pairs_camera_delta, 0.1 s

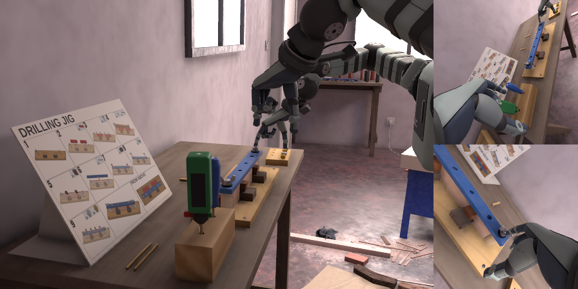R 171 0 1411, -2 97 23, -99 -5 14, 52, tips 13 -2 105, 16 89 104, 5 37 62, -9 34 56. L 101 -37 793, 0 97 24, 69 17 -70, 48, tips 13 2 105, 12 -80 106, 5 -36 62, -9 -34 55. Base. Camera 432, 0 -97 -23

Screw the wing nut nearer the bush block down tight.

R: position x=+13 y=-1 z=+5 rotation rx=+0.4 ry=+1.2 rz=+0.0 grip=-15 thumb thumb_x=+0 thumb_y=+0 thumb_z=+0 index index_x=-3 index_y=-41 index_z=-1 middle middle_x=+0 middle_y=+0 middle_z=+0 ring ring_x=+0 ring_y=+0 ring_z=+0 | L: position x=+3 y=-1 z=+0 rotation rx=-0.1 ry=+0.0 rz=+0.2 grip=-1 thumb thumb_x=+0 thumb_y=-1 thumb_z=+0 index index_x=+0 index_y=+1 index_z=+0 middle middle_x=+0 middle_y=+0 middle_z=+0 ring ring_x=+0 ring_y=+0 ring_z=+0 | base forward=+0 left=+0 turn_left=+0.0
